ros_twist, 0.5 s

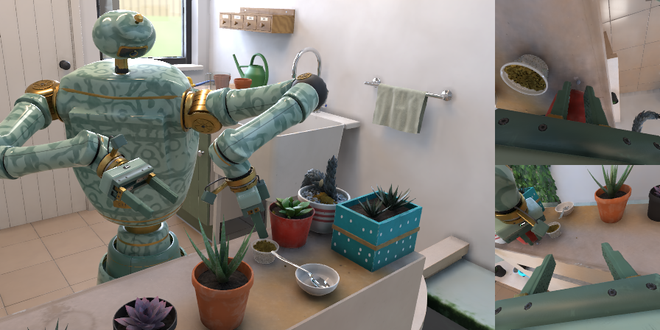R 489 229 83, 31 86 -41, 94 -34 -1, 74. L 405 440 1, -10 36 -93, -97 -26 1, 22. Camera 1299 503 476, -94 -11 -33, -13 99 4

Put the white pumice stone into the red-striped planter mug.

right_twist: {linear: {x: 0.000, y: 0.000, z: 0.000}, angular: {x: 0.00, y: 0.00, z: 0.00}}
right_gripper: {position: 0.074}
left_twist: {linear: {x: -0.001, y: 0.002, z: -0.009}, angular: {x: 0.00, y: 0.00, z: 0.00}}
left_gripper: {position: 0.022}
